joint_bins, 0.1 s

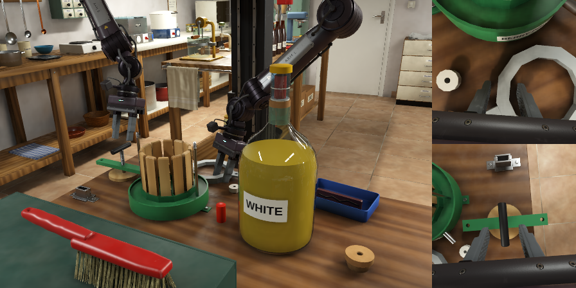R joints 60 50 -119 100 -21 -39 -57, 393 -218 130, 34 1 -94, 0 -100 -1, 46. L joints 28 31 -102 80 -3 -37 74, 305 77 16, 29 -18 -94, -50 -87 1, 41. Torso joints 946. Base. Camera 1215 558 511, -82 -45 -36, -47 88 -3

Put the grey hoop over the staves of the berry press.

128 128 128 128 128 128 128 107 128 128 128 128 128 128 128 20 128 128 128 128
